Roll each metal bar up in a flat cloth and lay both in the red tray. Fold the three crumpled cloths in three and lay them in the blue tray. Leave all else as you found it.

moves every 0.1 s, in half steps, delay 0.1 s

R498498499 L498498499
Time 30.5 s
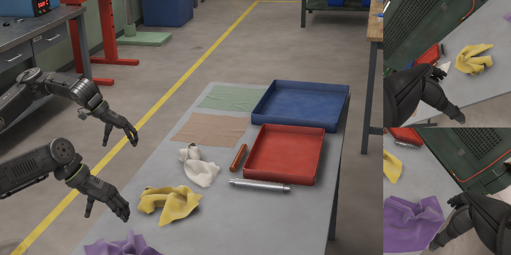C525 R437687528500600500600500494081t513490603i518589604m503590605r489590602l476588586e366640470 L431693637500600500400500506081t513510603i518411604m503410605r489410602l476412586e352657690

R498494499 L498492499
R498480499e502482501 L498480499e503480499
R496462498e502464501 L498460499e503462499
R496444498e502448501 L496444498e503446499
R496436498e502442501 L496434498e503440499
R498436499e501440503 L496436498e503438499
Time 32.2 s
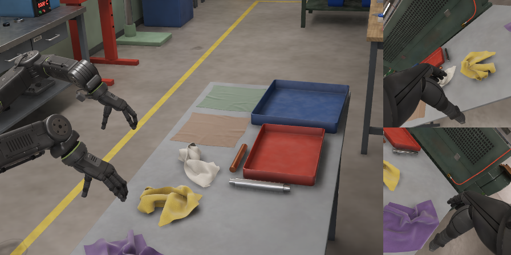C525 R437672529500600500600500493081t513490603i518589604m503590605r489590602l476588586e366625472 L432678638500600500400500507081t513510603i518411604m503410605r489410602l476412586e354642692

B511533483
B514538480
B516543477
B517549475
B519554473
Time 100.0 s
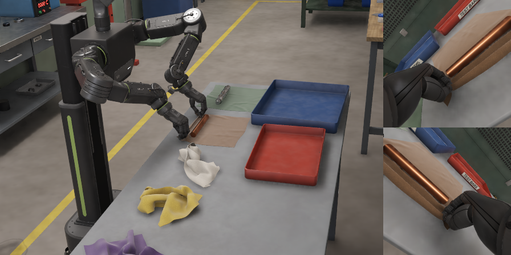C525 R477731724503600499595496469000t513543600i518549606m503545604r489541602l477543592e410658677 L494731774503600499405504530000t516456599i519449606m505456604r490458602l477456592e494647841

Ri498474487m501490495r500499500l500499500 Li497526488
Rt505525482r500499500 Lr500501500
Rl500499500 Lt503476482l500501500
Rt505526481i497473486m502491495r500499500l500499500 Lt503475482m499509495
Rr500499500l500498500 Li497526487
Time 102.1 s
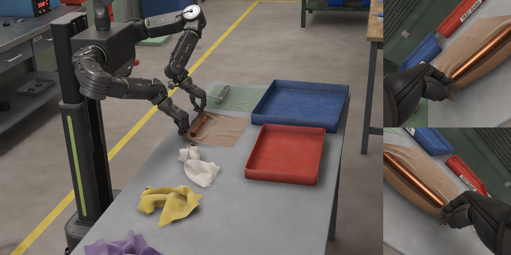C525 R478725724503600499595497469000t517545600i520551607m506543604r489538602l477540592e409655677 L495725774503600499405503530000t517456600i520449607m505462602r490460602l476459592e493643842

L499494502
hold
hold
R500498500 L501498503
R507496499500500504500 L506498501500500504500
R515494496502500510500 L512496497502500510500
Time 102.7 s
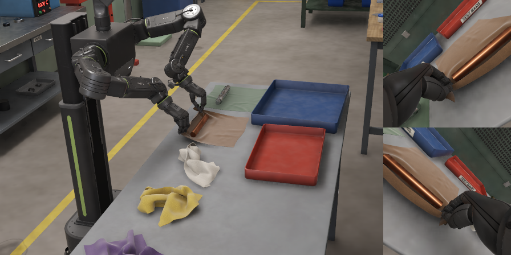C525 R478725724503600499595497469000t517545600i520551607m506543604r489538602l477540592e409654677 L495724774503600499405503530000t517456600i520449607m505462602r490460602l476459592e493643843

R522494494505500513500 L517494496503500512500
R524492495504500515500 L519492495504500515500
R524494495504500515500 L521494496504500515500
R524494495504500515500 L519494495504500515500
R522496494504500515500 L519496495504500515500
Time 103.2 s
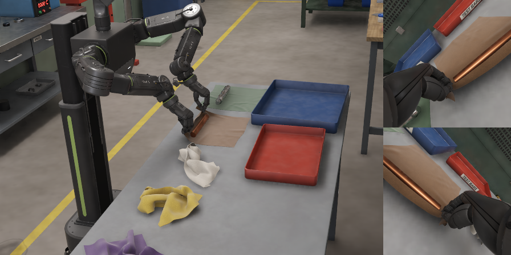C525 R482724723495600501595506469000t517545600i520551607m506543604r489538602l477540592e412652678 L498724773495600502405495530000t517456600i520449607m505462602r490460602l476459592e493642844

R522496494503498512500 L519498495503500512500
R522498494504500511500 L520498494502500512500e499500497
R521498496504500511500e522488510 L520498494502500512500
R519498495504500511500e525488513 L519498495503502512500
R519498495503500512500 L519500495504502511500
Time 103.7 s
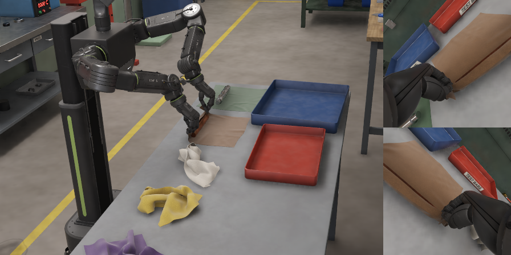C525 R486723721485599505594516470000t517545600i520551607m506542604r489538602l477540592e416650680 L502723771485599504406485530000t517456600i520449607m505462602r490460602l476459592e493642844

R517500496502500512500 L519502497504500511500
R517500496502500512500 L518500495502500510500
R517500496502500510500 L517500496502500510500
R515500496503500508500 L515500496502500510500
R514502497503500508500 L514502497502500510500
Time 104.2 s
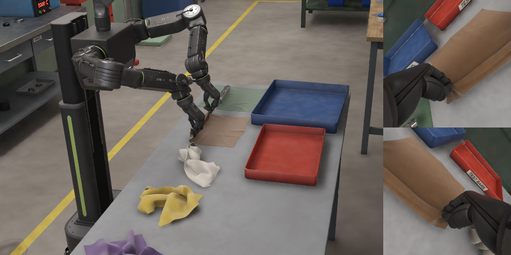C525 R490724720477597507592524470000t517545600i520551607m506542604r489538602l477540592e420648682 L506724770478597507407476530000t517456600i520449607m505462602r490460602l476459592e494643844

R514504497503500508500 L514504497502500510500
R514506497502500510500 L514506497502500510500
R514506497502500510500 L514508497502500510500
R512506498502500510500 L512508497503500508500
R510506498503500508500 L512508498503500508500
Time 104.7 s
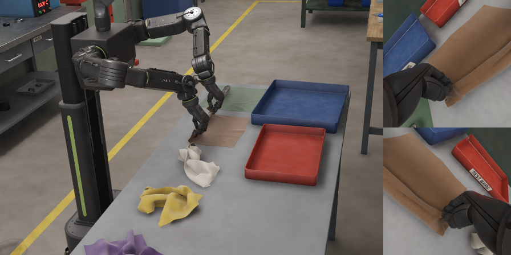C525 R493725719471595509591531471000t517545600i520551607m506542604r489538602l477540592e424649684 L509725769471595509409469529000t517456600i520449607m505462602r490460602l476459592e494646842

R510508498503500508500 L510508498503500508500
R510508498503500508500 L509508500502500510500
R507506499 L507506499
L504504502
hold
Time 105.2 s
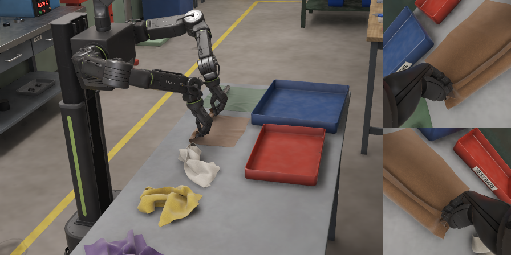C525 R495726718465593511589537472000t517545600i520551607m506542604r489538602l477540592e427650686 L511726768465593511412463528000t517456600i520449607m505462602r490460602l476459592e494649841

hold
hold
hold
hold
hold
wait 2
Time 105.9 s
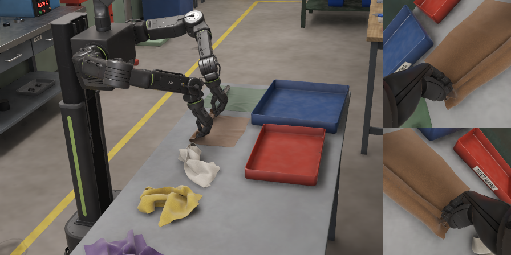C525 R495726718465593511589537472000t517545600i520551607m506542604r489538602l477540592e427650686 L511727768464593511412463528000t517456600i519449607m505462602r490460602l476459592e494649841

R499498502499500502500
hold
hold
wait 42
R499502502501500503500 L502500501501500503500
R504504502502500505500 L504502500502500505500
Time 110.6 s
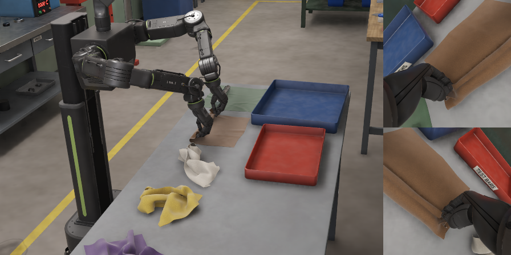C525 R495726718464593511588538472000t517545600i520551607m506542604r489538602l477540592e428650686 L512727768464593511412463528000t517456600i519449607m505462602r490460602l476459592e494649841

R506506501502500505500 L507504499501500507500
R507506499501500507500 L507506499501500507500
R507504499501500507500 L507506499501500507500
R507504499503500508500 L504506500503500508500
hold
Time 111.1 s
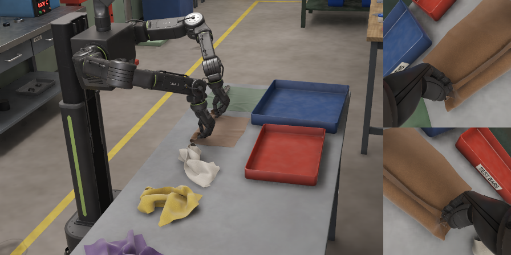C525 R497728718460591512586542472000t517545600i520551607m506542604r489538602l477540592e430651687 L513728768460591512414458528000t517456600i519449607m505462602r490460602l476459592e494651839

hold
hold
L499498502
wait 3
R500498500 L501500503t502474481
R502498501t500519488i496474489m498493496r500502500l499502500 L504498502t500480487i497524489m499502498r500499500l500499500
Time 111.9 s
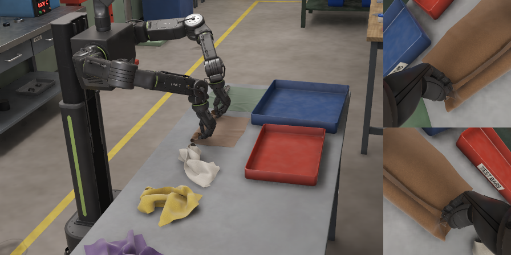C525 R497728718458590513586544473000t517545600i520551607m506542604r489538602l477540592e431652688 L513728768458590513414456527000t517456600i519449607m505462602r490460602l476459592e494652838

R504498500t497501499i498488495m498500499r500507500l499505500 Lt497498499i498512495m499495501r500493500l500494500
R504498500t496489504i498495498m498504501r500506499l499507500 L504498500t496511504i498505498m499491503r500494499l500493500
R504496500t495481504i498501497m499511501r500512500l499513501 L504498500t496519504i499500498m499484504r500491500l500490500
Rt495483505i498497498m498508502r500506500l500505500 L504496500t496518505i499504498m498487505r500495500l500495500
R502494501t496481503i499504498m498512501r500509501l500507500 L502494501t495522503i499498498m498483503r500491500l499492500
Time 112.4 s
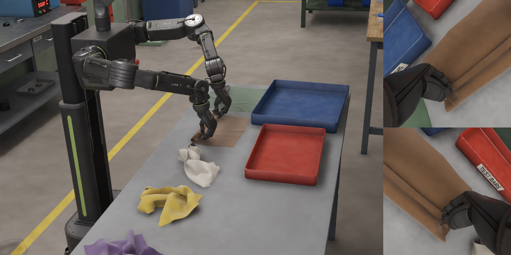C525 R498728717458590513586544473000t515538602i518550606m504545604r489545602l476547592e431652688 L514728767458590513414456527000t516461602i518449606m504457603r490454602l476452592e494652838

R502494501t499495501i500503500m499504500r500504500l501503499 L502494501t499507501i500498500m499495501r500496500l500496500
R502494501t501495500i500507500m500506500r500507500l500507500 L502494501t500505500i500493501m501495500r500493500l500493500
R502494501t501501500i500503501m501501500r500503500l500504500 L502494501t501499500i500496501m501501500r500497500l501497500
R502490501498500495500t501498499i500504500m501503500r500504500l500505500 L499492502498500495500t501501499i500496500m501499499r500496500l501496500
R500486500496500489500t500499500i500502500 L498488504496500489500e499482502
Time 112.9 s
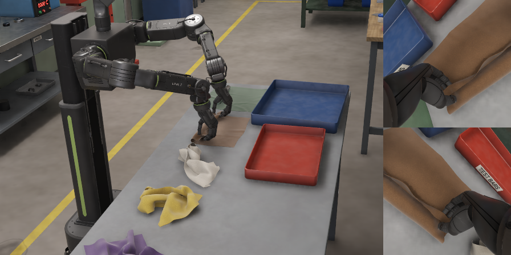C525 R499727717458590513586544473020t512523605i518555605m503556605r489555602l477556592e432652688 L515727767458590513414456527021t512478605i518445606m503443606r490445602l476443592e494652838

R496482498495500487500t500498500i500502500r500503500 L499482506496500485500t500501500i500498500r500498500l500498500
R495478496494500484500t500498500i500502500m500501500l500502500e482484490 L500476509494500484500t500501500i500498500m500498500r500498500l500498500
R495472496494500484500l500501500e479484489 L500472509494500484500
R495470496495500482500m500501500r500501500l500501500e480480491 L500470511494500484500t500501500
R496466494496500483500e478482490 L502468512496500485500r500499500l500499500
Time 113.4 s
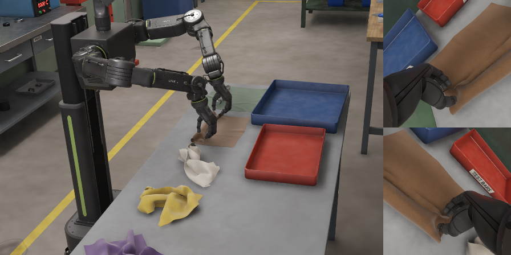C525 R499724716466594510589535472024t512521605i518558605m504558605r489558602l477560592e429649686 L516724768466594510411465529025t513479604i517442605m504442605r489442602l477440592e494647840

R494466493496500485500e478484490 L500466511496500485500
R495474496e483490493 L500474509
R496484498498500495500e493496497
R497494501e500500500 L498494504499500497500
Re501506498
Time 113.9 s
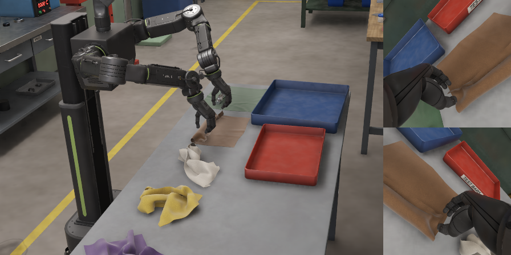C525 R499718715475597508592526471025t512520604i518558605m504558605r489559602l477560592e424646685 L516719769475596508408474529026t513480604i517442605m504442605r489441602l477439592e493643844

hold
hold
hold
hold
R492500514498496490500 L499494513497510497500
R486500527496492479500 L496490524496522494500
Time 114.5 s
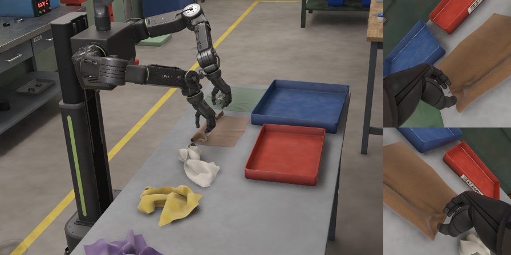C525 R499718715475597508592526471025t512520604i518558605m504558605r489559602l477560592e424647684 L516718769475597508408474529026t513480604i517442605m504442605r489441602l477439592e493642844

R481500540496488470500 L496488533492530492500
R478498545496486468500 L495488537492534492500
R478500545496484468500 L495488537492534492500
R479500543496484468500e477512488 L495488537493534491500
R479502543496484468500 L495488537493534491500
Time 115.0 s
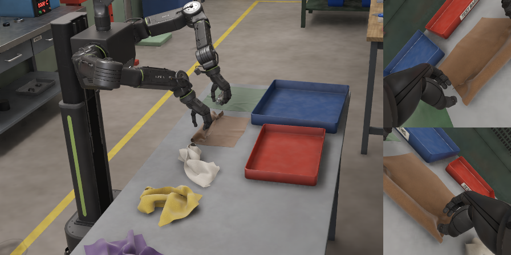C525 R496719721493600504597508478025t512520604i518558605m504558605r489559602l477560592e419648681 L516716775482598508414480547026t513480604i517442605m504442605r489441602l477439592e493641853

R476500544496486468500 L495488537492534492500
R476502544496486468500 L495486537492534492500
R476500544495486467500 L495488537492534492500e490496554
R477502542495486467500 L498488536492534492500e488496554
R479502543497484466500 L498488536492534492500
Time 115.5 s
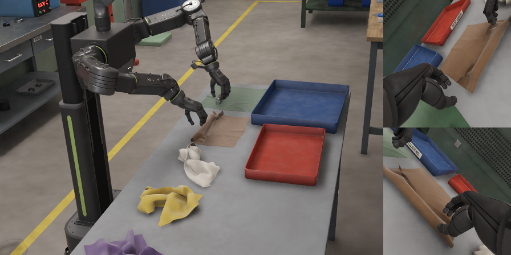C525 R493719730515599501598485488025t512520604i518558605m504558605r489559602l477560592e415653679 L516714782490599506427489568026t513480604i517442605m504442605r489441602l477439592e492641866

R479502543497484466500 L496486535491534492500
R479502543497484466500 L495488537491534490500
R477502542496486468500 L495488537491534490500
R478504541496486470500 L496488535493532491500
R485502529497490477500 L496492524495524496500
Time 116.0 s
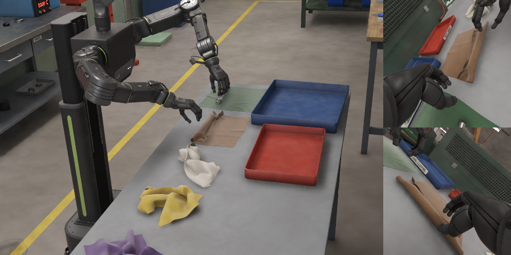C525 R489719738538593501593462499025t512520604i518558605m504558605r489559602l477560592e413661678 L515712789498600502445497584026t513480604i517442605m504442605r489441602l477439592e489642877

L498494514
hold
R497500501 L499498502500500500500
hold
hold
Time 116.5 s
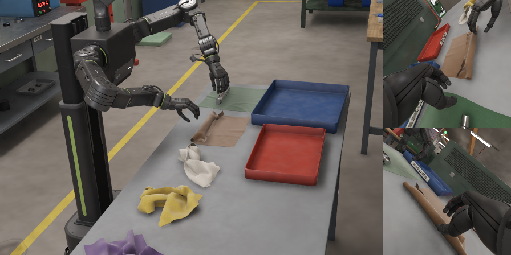C525 R488720742547588501588453504025t512520604i518558605m504558605r489559602l477560592e412665678 L515711792500600500454500589026t513480604i517442605m504442605r489441602l477439592e487643882

hold
Rt504501500i500504501m500501500
Rt523511498i501520500m500511503r500504501l500501500
Rt540528488i503539493m499535502r499521502l497508500
Rt540544474i504551481m500551494r498539497l493523495
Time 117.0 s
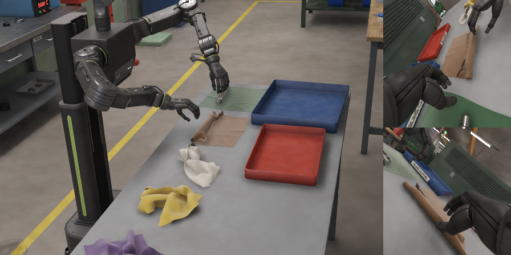C525 R488720742547588501588453504030t525525604i518569606m504564607r489561603l477561592e412665678 L515711792500600500454500589026t513480604i517442605m504442605r489441602l477439592e487643882

Rt520552464i504540479m500557479r497549486l491535486
Rt498544467i502523485r497542479l493531484
Rt489527479i501508493
Rt491511492i500505495m500506493l499507494
Rt493504499i500504496r500504495l499504496
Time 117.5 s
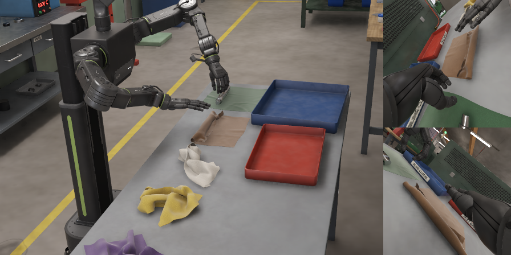C525 R488720742547588501588453504025t551585563i522617585m503627588r485619585l468599576e412665678 L515711792500600500454500589026t513480604i517442605m504442605r489441602l477439592e487643882

R501508507501500498500l499503496
R507524518502500496500e529516513
R512538527501500494500t499501499l499501498e542526518
R514546532501500494500t501500499
R515546531499500493500
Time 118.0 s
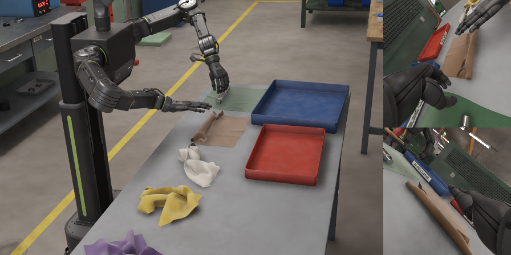C525 R490724744549587502587451503025t547587563i522621581m503629586r485621582l467601574e415667679 L515711792500600500454500589026t513480604i517442605m504442605r489441602l477439592e487643882

R512542527500500491500
R510538522500500491500t499500500
R506534516501500492500t499500500
R502530510501500494500
R499526506
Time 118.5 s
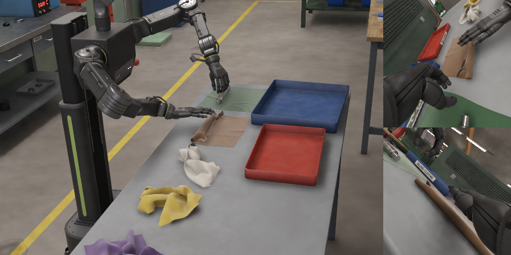C525 R492732749553584502584446503025t546587562i522621581m503629586r485621582l466601574e422675684 L515711792500600500454500589026t513480604i517442605m504442605r489441602l477439592e487643882

R498522504
R499520502
R499518502l500502498e507506505
R498516499e507504505
R497514501l500502498
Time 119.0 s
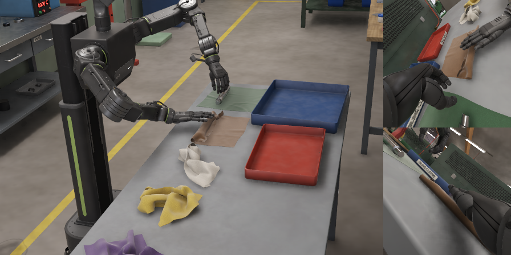C525 R493737749554584502584446503025t546587562i522621581m503629586r485621582l466602573e423679685 L515711792500600500454500589026t513480604i517442605m504442605r489441602l477439592e487643882

R497510501l500501498
R497508501l500501498
hold
Rl500501498
hold
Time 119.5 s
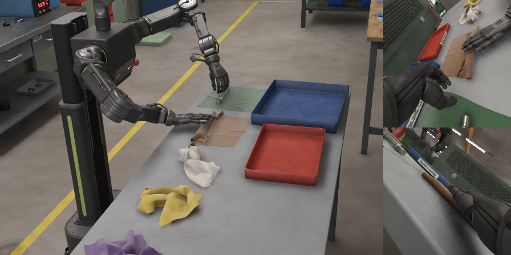C525 R492739750554584502584446503025t546587562i522621581m503629586r485621582l467602573e423680686 L515711792500600500454500589026t513480604i517442605m504442605r489441602l477439592e487643882

R500498500
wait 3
R497500501
R497504501
R497506501499500502500
R498506499
R500506500
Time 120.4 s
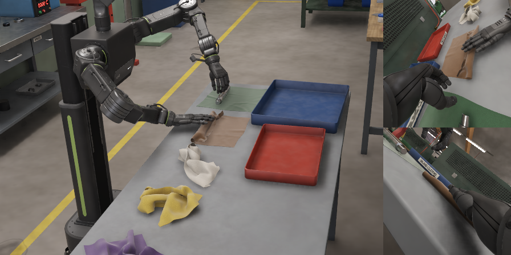C525 R492740750554584502584446503025t546587562i522621581m503629586r485621582l467602573e423680686 L515711792500600500454500589026t513480604i517442605m504442605r489441602l477439592e487643882

R500506500501500503500
hold
R497502501
hold
hold
R503500497l500501499
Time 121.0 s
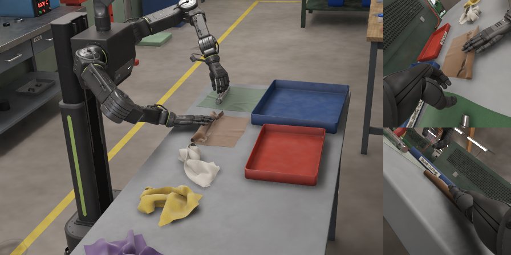C525 R492741750553585502585447503025t546587562i522621581m503629586r485621582l467603572e424681686 L515711792500600500454500589026t513480604i517442605m504442605r489441602l477439592e487643882

R511498496
R515498496
R517498496l499501498
R515498496
R516498494
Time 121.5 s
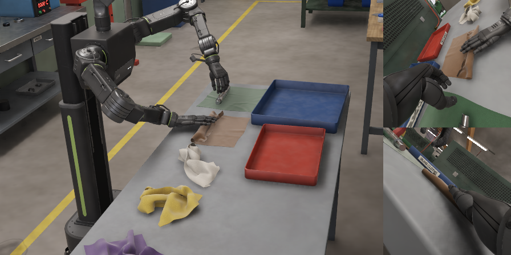C525 R495741749553585502585447503025t546587562i522621581m503629586r485621582l467603572e424680686 L515711792500600500454500589026t513480604i517442605m504442605r489441602l477439592e487643882

R516498494l500501499
R516500494e511492505
R515500496
R516500494l500501498
R516498494
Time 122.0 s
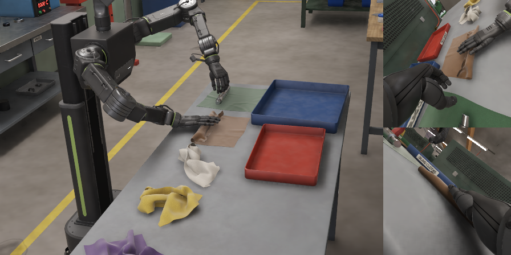C525 R499741748553585502585447503025t546587562i522621581m503629586r485621582l466604571e425679687 L515711792500600500454500589026t513480604i517442605m504442605r489441602l477439592e487642882

R518498495
R518500495l500501499
R518500495
R518500495l500501499
R518500495t500500501l500501498
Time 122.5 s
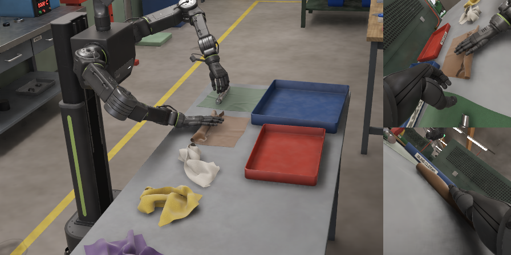C525 R502741746553585502585447503025t547587561i522621581m503629586r485621582l467604571e426679687 L515711792500600500454500589026t513480604i517442605m504442605r489441602l477439592e487642882

R518500495t499500502
R516500494t499500502
R516500494l500501499
R516502494t500499502l499501499
hold
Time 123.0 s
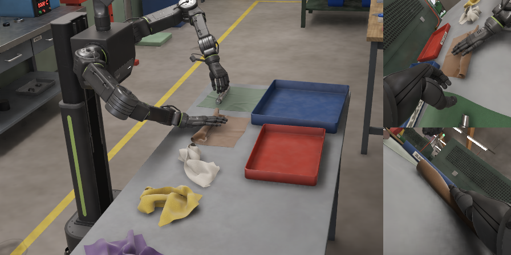C525 R506740745553585502585447503024t547588562i522621581m503629586r485621582l467603572e427678688 L515711792500600500454500589026t513480604i517442605m504442605r489441602l477439592e487642882

R507502499l499501498
hold
Rt501499502l500501499
Rl500501499
Rt501498502
